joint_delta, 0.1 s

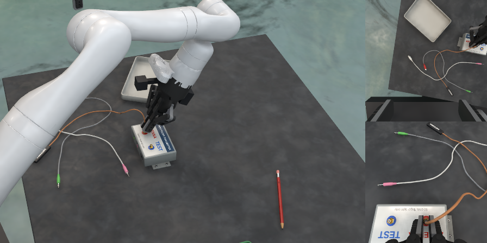R joints 15 57 9 47 -17 105 -20, 554 -167 912, -49 10 -86, 20 98 0, 7. L joints 32 27 -8 46 4 106 142, 458 39 1180, 0 0 -100, 0 -100 0, 85. Camera 37 -1129 1903, 40 63 -67, 86 -51 4

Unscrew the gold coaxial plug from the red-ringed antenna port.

R499499500502498498497515
